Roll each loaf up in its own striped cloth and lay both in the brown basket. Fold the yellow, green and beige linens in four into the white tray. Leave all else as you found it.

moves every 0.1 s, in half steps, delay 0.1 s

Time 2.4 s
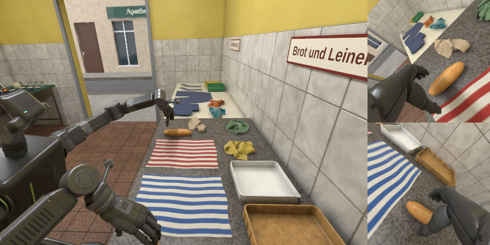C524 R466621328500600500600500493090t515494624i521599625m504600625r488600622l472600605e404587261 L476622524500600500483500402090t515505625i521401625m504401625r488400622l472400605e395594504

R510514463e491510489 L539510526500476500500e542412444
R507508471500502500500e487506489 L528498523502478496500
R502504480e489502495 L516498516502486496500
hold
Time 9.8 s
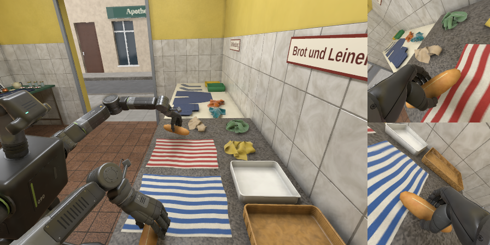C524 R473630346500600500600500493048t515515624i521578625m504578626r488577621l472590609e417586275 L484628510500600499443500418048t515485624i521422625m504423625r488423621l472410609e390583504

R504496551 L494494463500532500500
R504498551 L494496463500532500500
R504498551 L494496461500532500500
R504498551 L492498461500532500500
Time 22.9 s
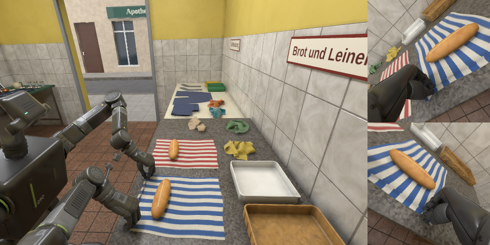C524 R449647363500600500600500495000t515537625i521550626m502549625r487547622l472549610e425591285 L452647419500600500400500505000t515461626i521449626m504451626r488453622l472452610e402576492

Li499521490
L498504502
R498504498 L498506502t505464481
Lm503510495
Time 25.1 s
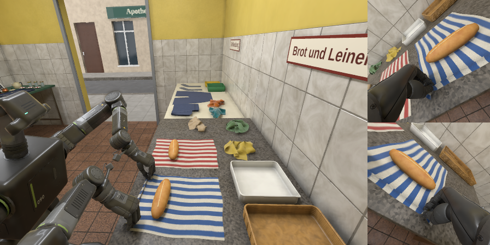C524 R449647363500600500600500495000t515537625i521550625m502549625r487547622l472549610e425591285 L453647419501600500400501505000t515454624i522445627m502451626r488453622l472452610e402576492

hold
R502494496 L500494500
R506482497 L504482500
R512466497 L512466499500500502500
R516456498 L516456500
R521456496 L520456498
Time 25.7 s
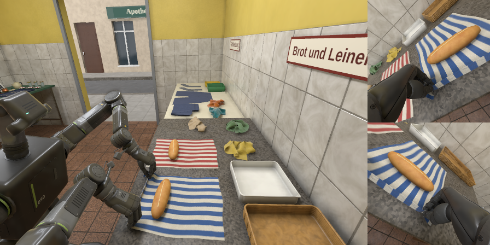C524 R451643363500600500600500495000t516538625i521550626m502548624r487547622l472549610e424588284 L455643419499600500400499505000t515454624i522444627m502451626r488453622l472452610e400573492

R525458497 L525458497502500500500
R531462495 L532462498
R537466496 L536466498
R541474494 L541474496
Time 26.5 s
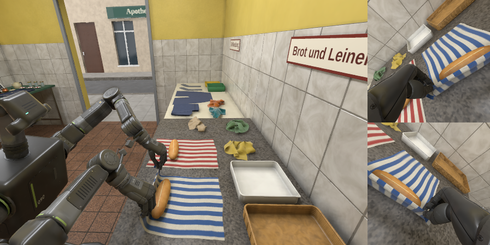C524 R465631361500600500600500495000t516538625i521550626m502548624r487547622l472549610e424585285 L469631418499600500400499505000t515454624i522444627m502451626r488453622l472452610e404569487

R502498498
hold
hold
R508498499 L508498501
R518498498 L520498498
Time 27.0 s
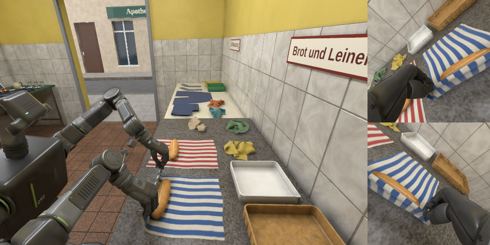C524 R466631361500600500600500495000t516538625i521550626m502548624r487547622l472549610e424585285 L470631418499600500400499505000t515454624i522444627m502451626r488453622l472452610e404569486

R530500497 L530500497
R536500498 L537500496500500498500
R539500496498500500500 L541500496498500498500
R539504496 L541504496
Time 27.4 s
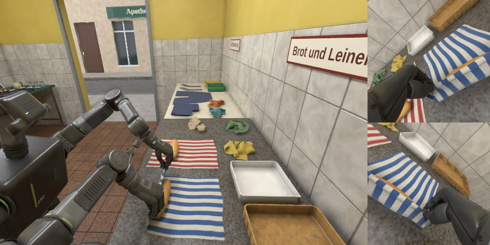C524 R473631361500600500600500495000t516538625i521550626m502548624r487547622l472549610e425586286 L477631418500600500400500505000t515454624i522444627m502451626r488453622l472452610e407570483

R536512498 L536512498
R532520498 L532520498
R528526497 L528526497e524524486
R525528497 L526528499e523538496
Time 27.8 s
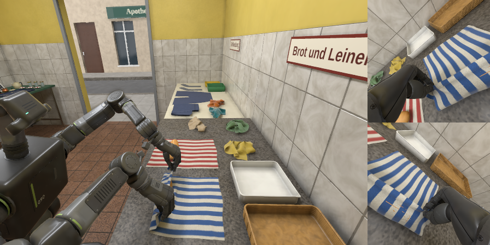C524 R481635361499600499600500495000t516538625i521550626m502548624r487547622l472549610e427589288 L485634417500600500400500505000t515454624i522444627m502451626r488453622l472452610e412573480

R521530496e506512505 L520530500e522542498
R516530498 L516530500e518536498
R510522497 L510522499e514526500
R502516496 L504516500e508520499
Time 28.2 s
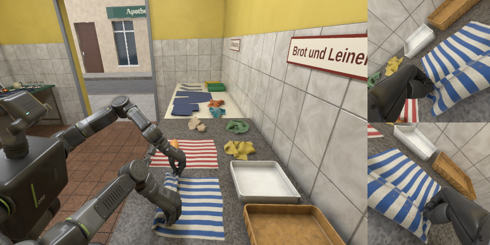C524 R486641360500600499600500495000t516538625i521550626m503546624r487547622l472549610e428591289 L490641417500600499400500505000t515454624i522444627m502451626r488453622l472452610e415580479

R500510498t504536481 L500508500e504512500
Le502506500
hold
hold
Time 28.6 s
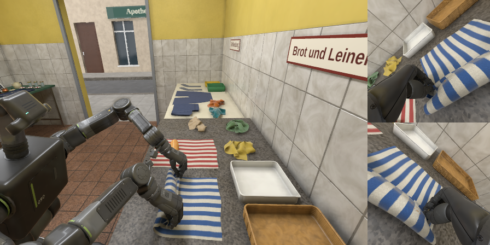C524 R487643360500600499600500495000t516538625i521550626m503546624r487547622l472549610e428592289 L490643417500600499400500505000t515454624i522444627m502451626r488453622l472452610e416582479

L498498502
hold
R502498498 L502498502e504512500
R508498497 L508500501e508522499
R514498498 L512500497e512532497
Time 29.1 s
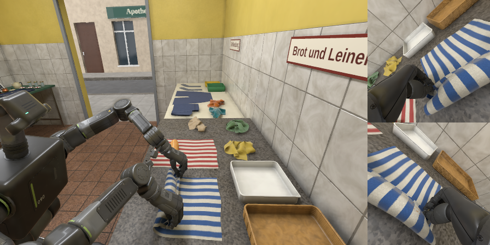C524 R488643360500600499600500495000t516538625i521550626m503546624r487547622l472549610e428592290 L491643417500600499400500505000t515454624i522444627m502451626r488453622l472452610e417584480

R516500498 L514500498502500498500e514544498
R518502498502500500500 L512502499e512540497
R518498498 L508498503e506522499
R510498497
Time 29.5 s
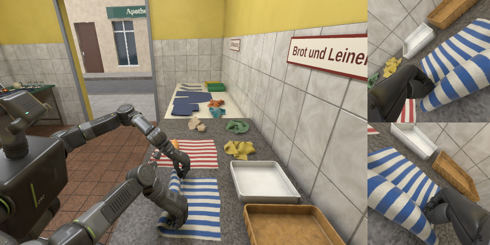C524 R492643360499600500600501495000t516538625i521550626m503546623r487547622l472549610e429593291 L494643417500600500400500505000t515454624i522444627m502451626r488453622l472452610e419591479

hold
R498496500
hold
hold
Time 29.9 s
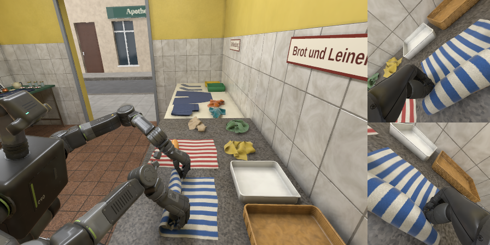C524 R492643360500600500600500495000t516538625i521550626m503546623r487547622l472549610e429593291 L494643417500600500400500505000t515454624i522444627m502451626r488453622l472452610e419591479

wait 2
Rt504534482i497480490m502495497r500501500l500501500 Lt504469483i497524489m503509494r500499500l500499500
Rt502521490i499490495m502502499r500506501l500505500 Lt502484492i498514494m502502497r500495500l499495500
Rt500502498i499507500m500511501r500510500l499512500 Lt500505499i499500498m501492499r499487500l499487500
Rt499491500i499513500m500513501r500512500l500513500 Lt499516501i499493499m501488500r500483502l500485500
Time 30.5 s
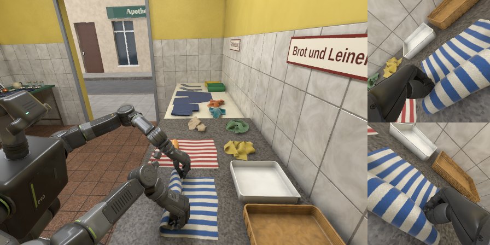C524 R492643360500600500600500495000t516540624i523552626m504549623r487550622l472552609e429593291 L494643417500600500400500505000t516453623i522443627m502449626r488450622l472449609e419591479

Rt499489501i498513500m500515502 Lt500518501i499493498m501488500r500489500
Ri499508499r500508500l500507500 Lt500514501m502492500l501494500
Ri500502500m500504501l501504500 Lt500505500m501497500r500499499
Rt500499500i500499500r500503500 Li500500501
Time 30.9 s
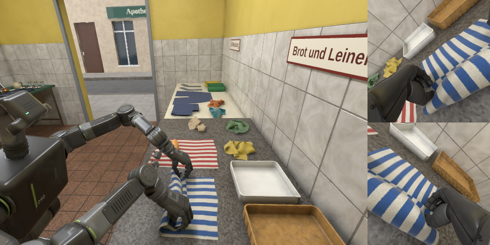C524 R492643360500600500600500495019t515530624i520565625m504565625r487562622l472564609e429593291 L494643417500600500400500505019t515471624i521436625m504436625r487437622l472435609e419591479

Rm500499500 Lt500499500i500501500
Ri500499500 Lt500497500i501500500r500503500l500503500
Lt501492499i500502499m500502500r500505500l500505500
Lt501491498i500503499m500503499
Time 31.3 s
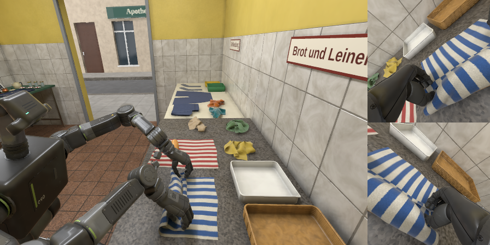C524 R492643360500600500600500495018t515530624i521564626m504564626r487564622l473566609e429593291 L494643417500600500400500505016t515468624i521437625m504436625r487439622l472437610e419591479

Lt500494498
Lt500499500i500501500r500502500
R500492496 L498490502t499502501i500499500
R501478490 L497476506t500503501m500499500e494476499
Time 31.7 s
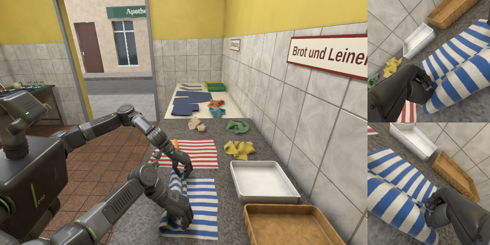C524 R492643360500600500600500495018t515530624i521564626m504564625r487564622l473566609e429593291 L494643417500600500400500505009t515463623i521439625m504439624r487442622l472440609e419591480

R502458486500502496500 L496458516i500499501m500500501l500501500e485458504
R499440490499502492500 L495442526500500502500t500506501i500498501m500498501r500494500l500495500e479450508
R494432497499502490500 L492438535e476460515
R494450503499500492500 L493456527
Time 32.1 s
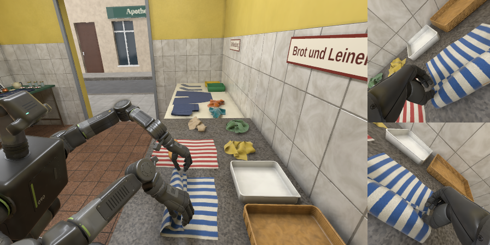C524 R493632358504600500600496494019t515530624i521564626m504564625r487564622l473566609e427587289 L494632422500600500400500505016t515468624i521437625m504437625r487438622l472436610e414581481

L495484511500500500500
hold
hold
hold
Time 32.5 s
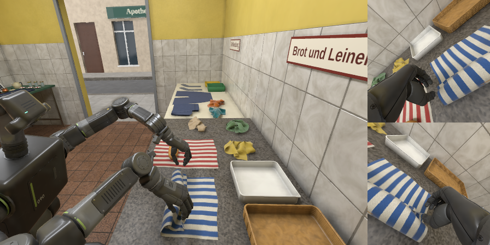C524 R493630358506600499600494494019t515530624i521564626m504564625r487564622l473566609e427587290 L493631423500600500400500505018t515470624i521437625m504437625r487436622l472435610e414581482

hold
R494480503499500494500 L491480511t500503500i500497500m500497500r500497500l500496500
R491464507500500486500 L485462525t500507500i500493500m500493500r500493500l500492500
R484458518500500478500 L478442540
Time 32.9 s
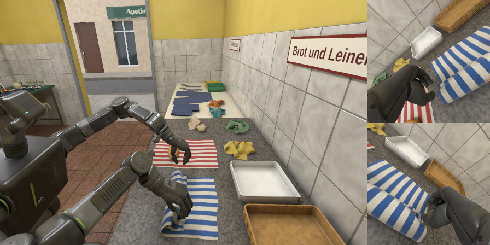C524 R492627359510599499599490494019t515530624i521564626m504564625r487564622l473566609e426585289 L492627426500600500400500505024t515472624i521434625m504434625r487433622l472431610e412579484

R477466530499502474500 L468434553
R465478544497502474500 L463436562
R457490558497500474500 L460444568e453498545
R453496565499500476500 L458452572500500500500e451504547
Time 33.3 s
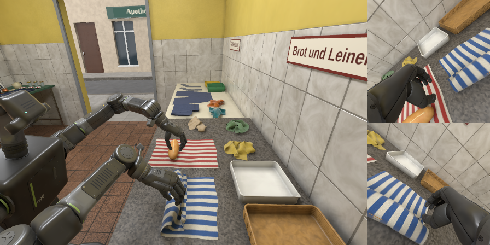C524 R486622368529596498595470494019t515530624i521564626m504564625r487564622l473566609e427582293 L485614438500600500400500505032t515476624i521430625m504430625r487429622l472427610e402577493

R450498567498500478500 L456458574e447506546
R448498569498500480500 L452462573e445508544
R449500563498500484500 L452470571e447514540
R460498550499500488500 L461476558e456512531
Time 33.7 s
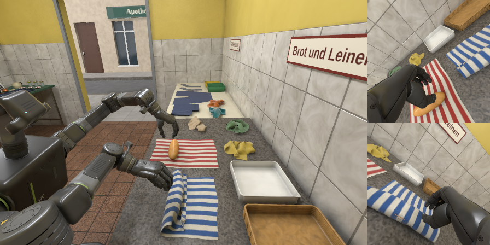C524 R476621382544590497590456494019t515530624i521564626m504564625r487564622l473566609e430580306 L475607454500600500400500505032t515477624i521430625m504430625r487429622l472427610e390579502

R472500533501500492500 L474486539e472512521
R486500515500500496500 L486494517
hold
L498498498
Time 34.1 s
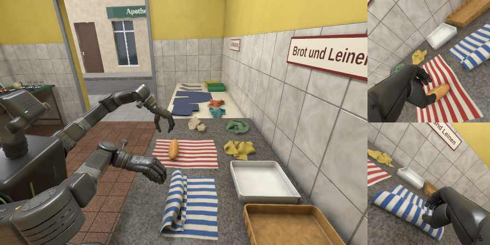C524 R473622387547588497588453494019t515530624i521564626m504564625r487564622l473566609e431579311 L472605460500600500400500505032t515477624i521430625m504430625r487429622l472427610e386580505

hold
hold
Rt514505500i501513501m500505502r500501500
Rt538522492i503540498m500528505r499512503l498505500
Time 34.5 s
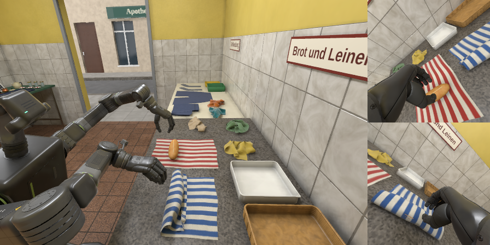C524 R473622387547588497588453494020t518531624i521566626m504565626r487564622l473566609e431579311 L472605460500600500400500505032t515477624i521430625m504430625r487429622l472427610e386580505

Rt548540477i504562485m500559498r497541501l493521498
Rt536553462i504559476m500570484r496567485l490539491
Rt504555456i503540474m501557474r496562475l489544482
Rr498539476l493532481
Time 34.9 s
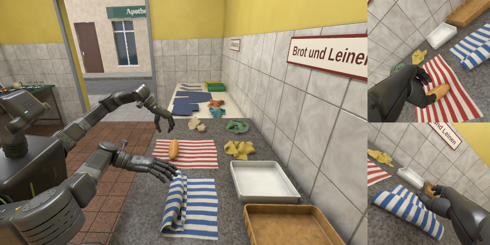C524 R473622387547588497588453494037t569585589i526635605m504639615r483628612l462604602e431579311 L472605460500600500400500505032t515477624i521430625m504430625r487429622l472427610e386580505

Rt489518485i501508491m501512489r499515487l499515488
Rt494506495m500506494r500506494l500507493
R498500498t497502500l500505495
R496516500t498501500
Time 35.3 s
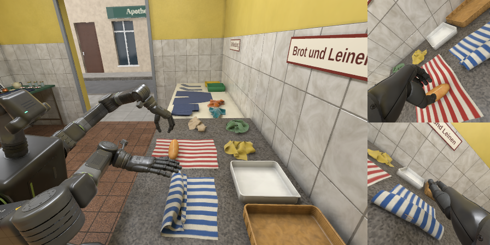C524 R473622387547588497588453494029t557604573i527643597m504653602r482645598l460621587e431579311 L472605460500600500400500505032t515477624i521430625m504430625r487429622l472427610e386580505

R494536503t499500501
R493558505
R493572507
R491578507
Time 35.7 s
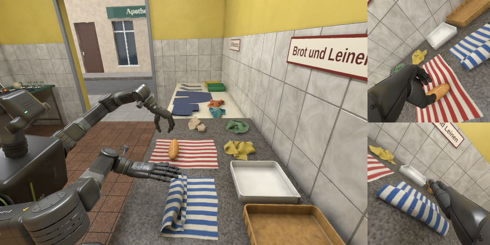C524 R472633388547588497588453494029t556604574i527643596m504654602r482645597l460623586e434585314 L472605460500600500400500505032t515477624i521430625m504430625r487429622l472427610e386580505

R491574505
R491560505
R494540501
R496520500
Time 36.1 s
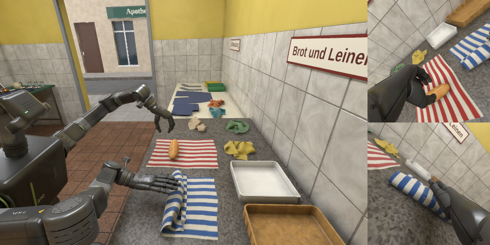C524 R471647389547588497588453494029t556604574i527643596m504654602r482645597l460623586e436592317 L472605460500600500400500505032t515477624i521430625m504430625r487429622l472427610e386580505

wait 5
R498496498
hold
hold
hold
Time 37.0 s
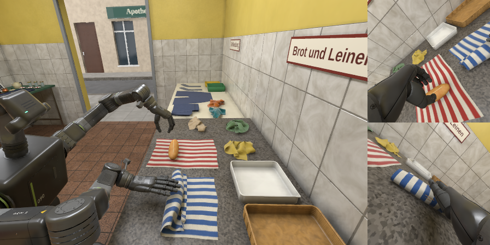C524 R471647389547588497588453494029t556604574i527643596m504654602r482645597l460623586e436593317 L472605460500600500400500505032t515477624i521430625m504430625r487429622l472427610e386580505

R498500498
R498504498
R498506498
R498506498
R498508498
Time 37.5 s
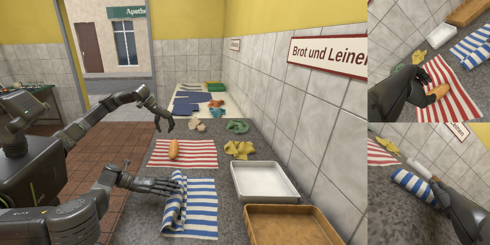C524 R471649389547588497588453494029t556604574i527643596m504654602r482645597l460623586e436594317 L472605460500600500400500505032t515477624i521430625m504430625r487429622l472427610e386580505

R498508498
R498508498
R498506498
R498508500
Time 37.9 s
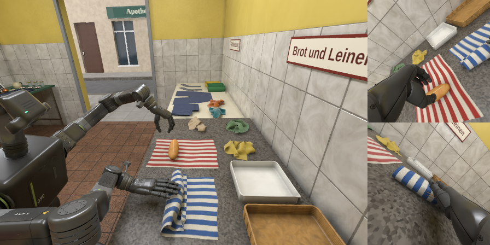C524 R471651389547588497588453494029t556604574i527643596m504654602r482645597l460623586e436595318 L472605460500600500400500505032t515477624i521430625m504430625r487429622l472427610e386580505

R498506500
R498506498
R498506498
R498508498
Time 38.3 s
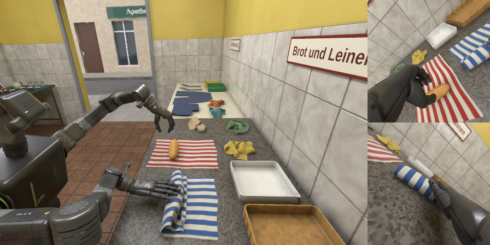C524 R471653389547588497588453494029t556604574i527643596m504654602r482646596l460623586e436596318 L472605460500600500400500505032t515477624i521430625m504430625r487429622l472427610e386580505

R498508498r500499501
R498496498i500500501r500498502
Rr500497503
Rm500499501r500497503
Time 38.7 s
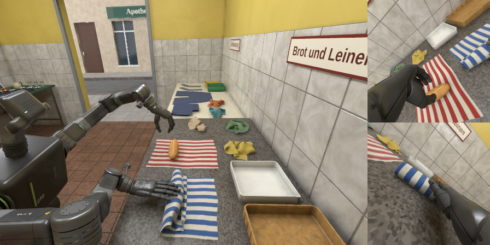C524 R471653389547588497588453494030t556604574i527644596m504654602r482645596l460623586e436596318 L472605460500600500400500505032t515477624i521430625m504430625r487429622l472427610e386580505

Ri500500499
Ri500501498
Ri500500499r500498503
Ri500499501
